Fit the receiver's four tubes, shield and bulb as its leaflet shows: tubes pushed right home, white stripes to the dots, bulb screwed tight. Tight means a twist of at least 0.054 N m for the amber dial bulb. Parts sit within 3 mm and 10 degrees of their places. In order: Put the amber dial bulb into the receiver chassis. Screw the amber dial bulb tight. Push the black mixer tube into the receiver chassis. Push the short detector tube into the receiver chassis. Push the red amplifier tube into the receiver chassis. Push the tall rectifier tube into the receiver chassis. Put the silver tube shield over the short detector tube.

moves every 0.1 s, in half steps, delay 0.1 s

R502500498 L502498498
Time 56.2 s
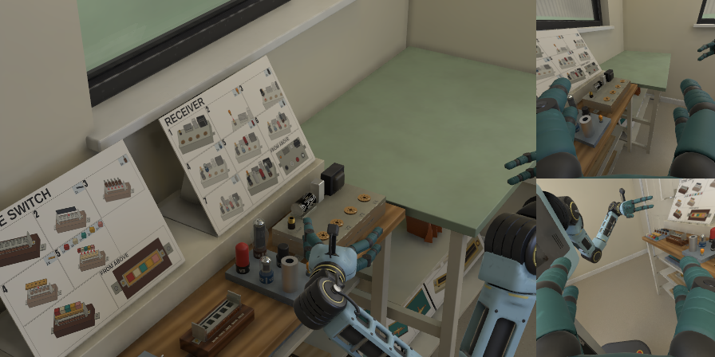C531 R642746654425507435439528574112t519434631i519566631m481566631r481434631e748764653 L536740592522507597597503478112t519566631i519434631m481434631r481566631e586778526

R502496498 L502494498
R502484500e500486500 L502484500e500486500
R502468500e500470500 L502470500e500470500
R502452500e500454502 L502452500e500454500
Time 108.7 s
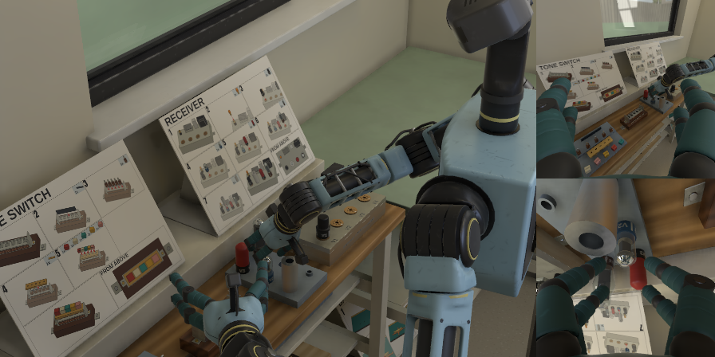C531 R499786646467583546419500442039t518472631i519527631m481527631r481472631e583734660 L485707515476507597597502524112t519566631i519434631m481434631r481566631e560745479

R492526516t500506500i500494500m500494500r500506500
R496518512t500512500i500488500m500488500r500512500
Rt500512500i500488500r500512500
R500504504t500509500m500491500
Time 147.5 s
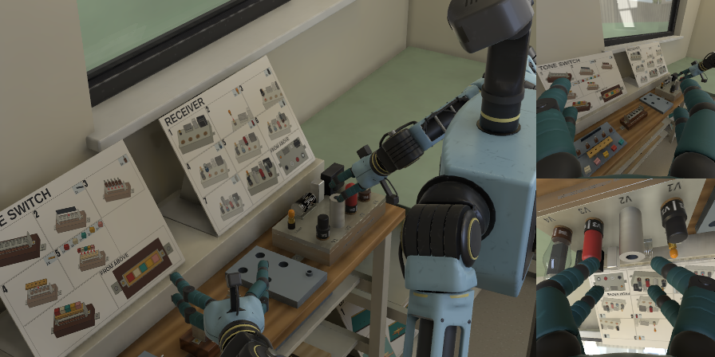C531 R547770687454572552425499434053t519465631i519534631m481534631r481466631e636701686 L485707515476507597597502524112t519566631i519434631m481434631r481566631e560745479

R534456536
R524470528
R514482516
hold
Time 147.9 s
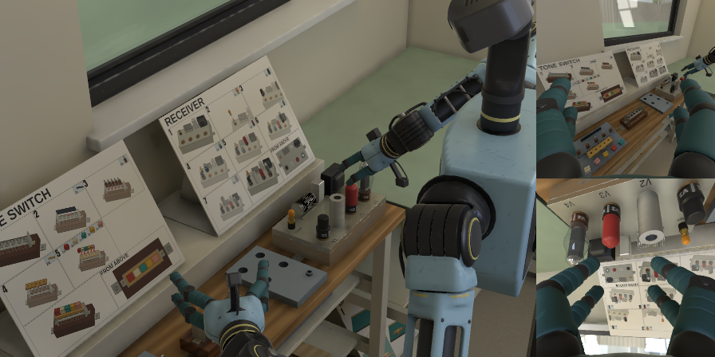C531 R552763693454572552425499434053t519465631i519534631m481534631r481466631e641688686 L485707515476507597597503524112t519566631i519434631m481434631r481566631e560745479

hold
hold
hold
hold
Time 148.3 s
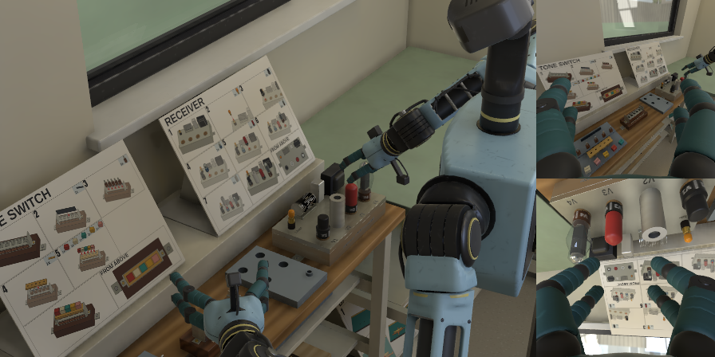C531 R552762693454572552425499434053t519465631i519534631m481534631r481466631e641686686 L485707515476507597597503524112t519566631i519434631m481434631r481566631e560745479

hold
hold
hold
hold
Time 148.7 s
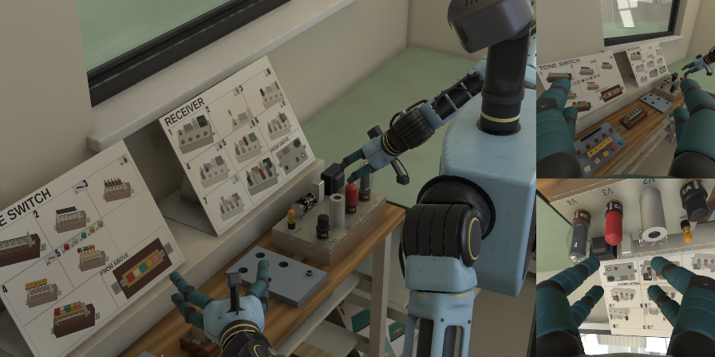C531 R552762693454572552425499434053t519465631i519534631m481534631r481466631e641686686 L485707515476507597597503524112t519566631i519434631m481434631r481566631e559745479

hold
hold
hold
hold
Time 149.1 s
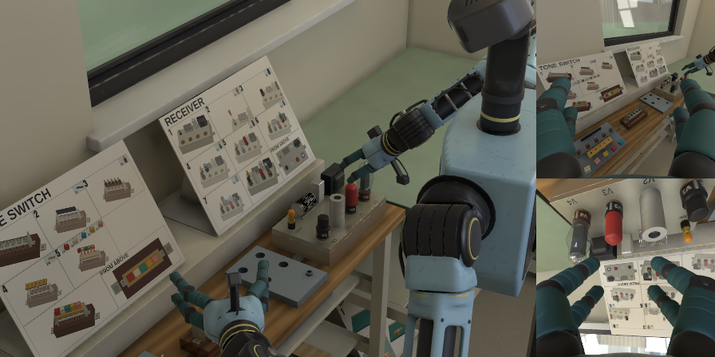C531 R552762693454572552425499434053t519465631i519534631m481534631r481466631e641686686 L485707515476507597597503524112t519566631i519434631m481434631r481566631e559745479

done
